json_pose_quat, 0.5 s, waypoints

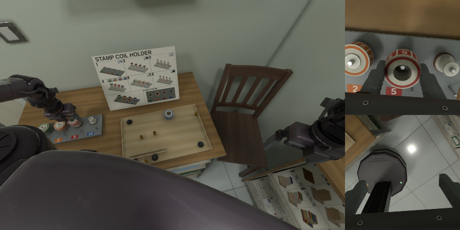R 372 -241 293, 0 0 -100, 0 -100 0, 110. L 273 648 67, 8 6 -100, 57 -82 0, 49. Base. Head 22 58. Camera 118 28 723, 49 20 -85, 38 -93 0
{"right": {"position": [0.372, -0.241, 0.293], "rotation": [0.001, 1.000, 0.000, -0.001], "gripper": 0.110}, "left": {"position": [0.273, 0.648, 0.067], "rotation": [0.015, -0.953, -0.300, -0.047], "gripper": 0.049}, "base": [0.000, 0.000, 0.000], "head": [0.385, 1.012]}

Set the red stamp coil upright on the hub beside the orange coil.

{"right": {"rotation": [0.000, 1.000, -0.001, -0.001]}, "left": {"position": [0.274, 0.651, 0.059], "rotation": [0.004, -0.954, -0.300, -0.004], "gripper": 0.039}}
